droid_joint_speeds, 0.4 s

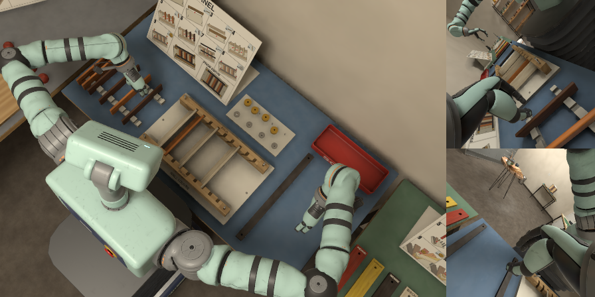R joints 91 89 -87 100 -120 149 -31, 362 -400 1048, 0 1 -100, -100 0 0, 35, tips 13 15 104, 18 63 105, 3 63 106. L joints 19 86 -22 118 136 -74 -44, 350 297 934, 1 -1 -100, -1 100 -1, 6, tips 12 -26 105, 13 -52 106, 6 -37 62. Torso joints 259. Base. Camera 6 -306 2305, 27 18 -95, 67 -74 5

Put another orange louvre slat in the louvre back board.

[0.00, 0.00, 0.00, 0.00, 0.00, 0.00, 0.00, 0.56, 0.000, 0.000, 0.000, 0.000, 0.000, 0.000, 0.000, 0.000, 0.000, -0.37, -0.06, 0.14, -0.45, 0.32, -0.15, -0.66, 0.93, 0.000, 0.000, 0.000, 0.000, 0.000, 0.000, 0.000, 0.000, 0.000, 0.000, 0.000, 0.000, 0.000]
